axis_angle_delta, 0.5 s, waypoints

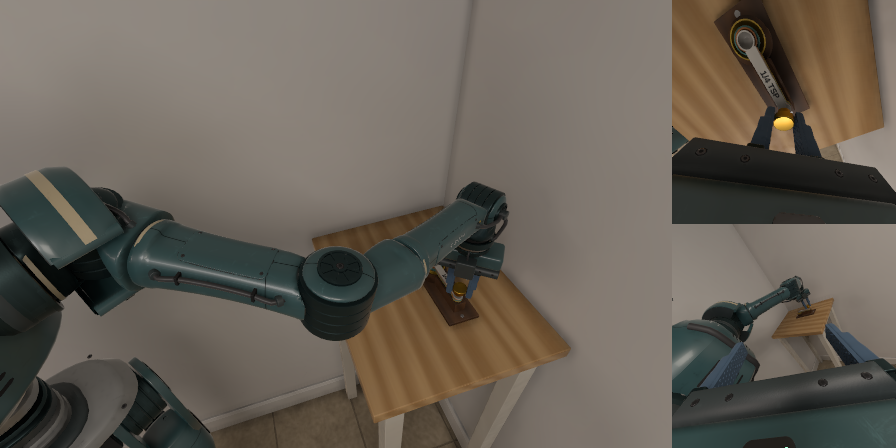R 288 -97 365, -1 99 -12, 94 -3 -33, 110. L 375 656 70, -1 -1 -100, 96 26 -1, 26. Base. Camera 505 187 631, -53 55 -64, 77 64 -8

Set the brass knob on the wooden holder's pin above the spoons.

right position: 0.0 0.1 0.0; rotation: -0.97 0.23 -0.04 0.1
left position: 0.0 0.1 0.6; rotation: 0.59 0.79 -0.13 0.1; gripper: 1.6
base: 0.0 0.0 0.0
